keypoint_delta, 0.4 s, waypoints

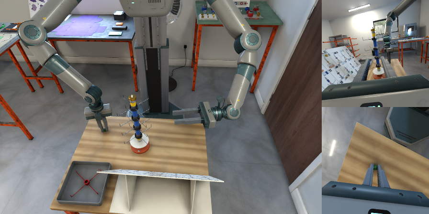R -338 884 729, 0 100 0, 98 0 21, 15. L 53 694 635, -100 0 -10, -10 0 100, 44. Base. Camera 898, -2 70 71, 100 3 0

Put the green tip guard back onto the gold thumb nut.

R500429500514500501485500497 L500500500 B500500500
